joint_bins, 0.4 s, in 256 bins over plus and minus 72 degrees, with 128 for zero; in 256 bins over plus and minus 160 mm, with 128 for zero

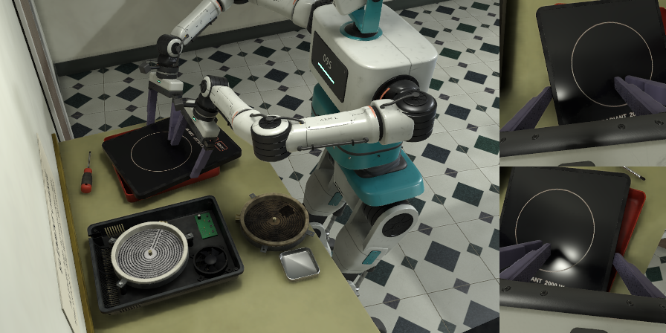R joints 98 57 -117 90 -75 48 6, 553 -285 68, 26 31 -92, 37 -91 -20, 127. L joints 83 -7 -97 74 -117 75 102, 508 -132 67, 37 -8 -92, 22 -96 18, 127. Torso joints 363. Base. Camera 645 972 1035, -22 -71 -68, -96 29 0

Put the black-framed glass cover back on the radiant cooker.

128 128 128 129 128 128 129 241 128 128 128 128 128 128 128 240 128 128 128 128
